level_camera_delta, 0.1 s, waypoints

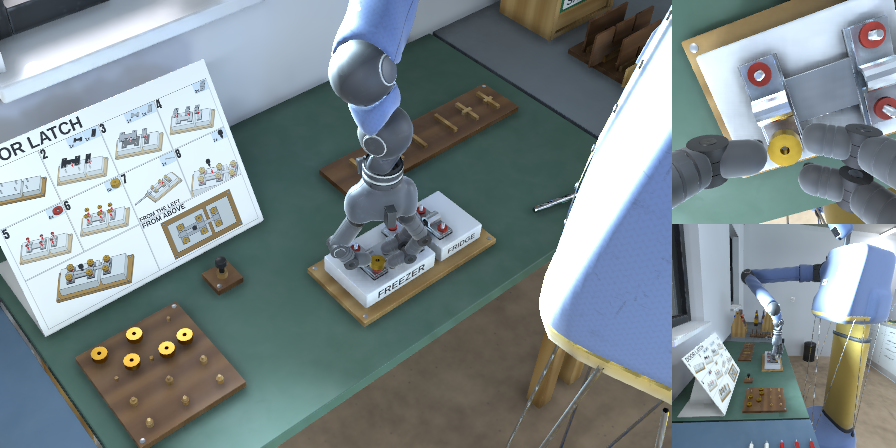R 74 1036 955, 0 100 0, 96 0 28, 21, tips 0 -23 158, 15 21 160, -15 21 161. Base. Camera 1111, 1 71 71, 100 -1 0

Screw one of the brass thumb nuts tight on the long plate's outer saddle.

R501500500500429500495t500504499i500498499m500497499 B500500500
